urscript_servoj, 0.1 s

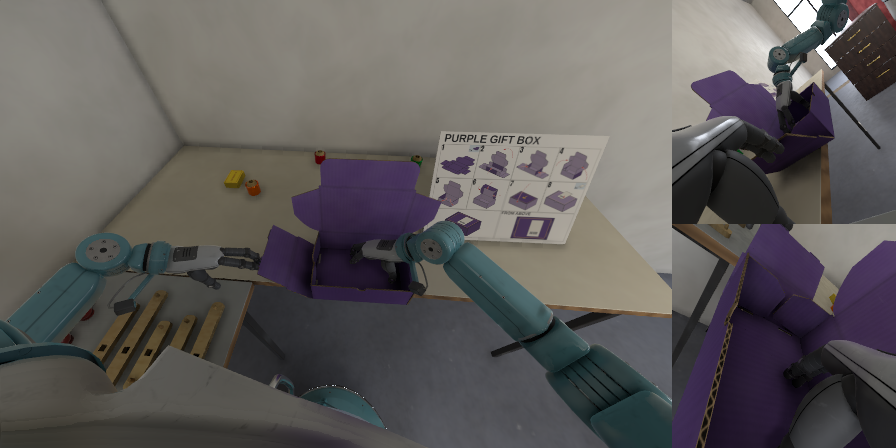R joints 48 18 -59 91 56 -62 -22, 459 17 796, 1 3 -100, 26 97 3, 96, tips 16 -9 122, 21 105 125, 5 105 126. L joints -29 39 31 120 103 -66 -68, 315 317 858, 21 -34 -91, -50 76 -40, 96, tips 15 12 123, 22 -106 124, 4 -106 125. Torso joints 284. Base. Head 17 50. Camera 149 23 1335, 61 19 -77, 30 -96 0
servoj([0.8440, 0.3190, -1.0247, 1.5942, 0.9809, -1.0823, -0.3800]) # right
rq_move(0) # right
set_thumb([0.016, -0.009, 0.122]) # right
set_index([0.021, 0.105, 0.125]) # right
set_middle([0.005, 0.105, 0.126]) # right
servoj([-0.5025, 0.6866, 0.5406, 2.0937, 1.8018, -1.1530, -1.1909]) # left
rq_move(0) # left
set_thumb([0.015, 0.012, 0.123]) # left
set_index([0.022, -0.106, 0.124]) # left
set_middle([0.004, -0.106, 0.125]) # left
set_torso([0.284])
set_base([0.000, 0.000, 0.0000])
set_head([0.3001, 0.8730])

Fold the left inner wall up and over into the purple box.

servoj([0.8462, 0.3128, -1.0342, 1.5726, 0.9804, -1.0937, -0.3843]) # right
rq_move(3) # right
set_thumb([0.014, -0.007, 0.123]) # right
set_index([0.021, 0.106, 0.124]) # right
set_middle([0.005, 0.102, 0.127]) # right
servoj([-0.4211, 0.6884, 0.4277, 2.0989, 1.8058, -1.1050, -1.1673]) # left
set_index([0.021, -0.105, 0.124]) # left
set_torso([0.283])
set_base([0.000, 0.000, 0.0003])
